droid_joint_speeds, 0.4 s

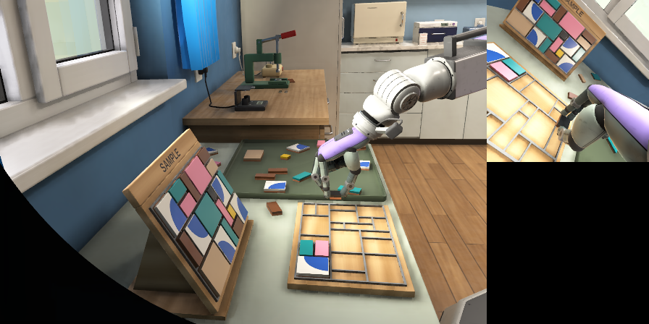R joints -26 81 91 -23 -51 40, 670 254 842, 0 -1 -100, 100 -7 0, 19, tips 15 30 122, 24 63 123, 6 64 123, -8 28 65, -17 31 57. Torso joints 630. Base. Camera 777 1093 1205, 9 -94 -33, -100 -8 -4

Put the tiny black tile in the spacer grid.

[-0.21, -0.04, 0.078, -0.15, -0.06, 0.32, 0.96, 0.000, 0.000, 0.000, 0.000, 0.000, 0.000, 0.000, 0.000, 0.000, 0.000, 0.000, 0.000, 0.000, 0.000, 0.000, 0.000, 0.000, 0.000, 0.000]
